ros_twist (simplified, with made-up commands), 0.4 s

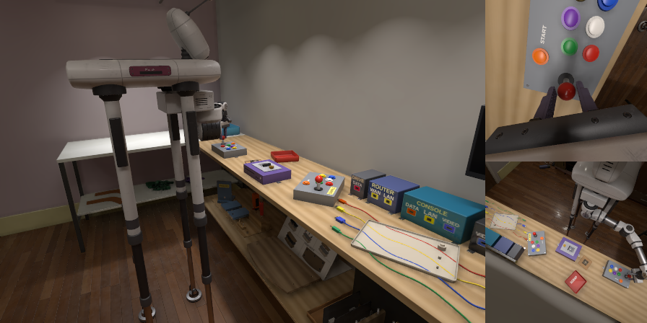R 554 594 99, -1 1 -100, -88 -47 1, 39. Base. Camera -173 -1183 525, 42 85 -31, 89 -45 -3

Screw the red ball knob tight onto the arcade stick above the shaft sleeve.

twist: {linear: {x: 0.000, y: -0.001, z: 0.000}, angular: {x: 0.01, y: -0.01, z: 2.08}}
gripper: {position: 0.039}
cmd_vel: {linear: {x: 0.000, y: 0.000}, angular: {z: 0.000}}
